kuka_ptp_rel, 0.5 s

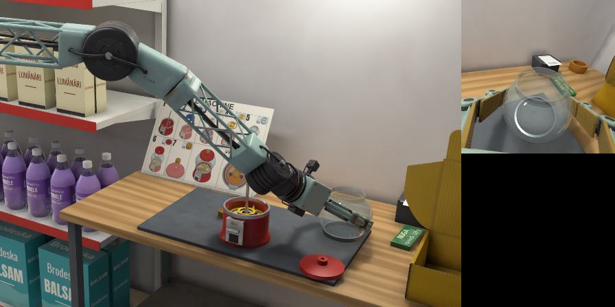R joints -32 88 46 -70 -25 -127, 1041 792 69, 43 74 -52, 87 -50 0, 154. Torso joints 291. Camera 1446 -760 789, -42 84 -33, 89 46 4

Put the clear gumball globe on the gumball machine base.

PTP_REL {A1 0.22, A2 -2.42, A3 3.28, A4 0.97, A5 -0.86, A6 -1.61}
GRIP(143.7)
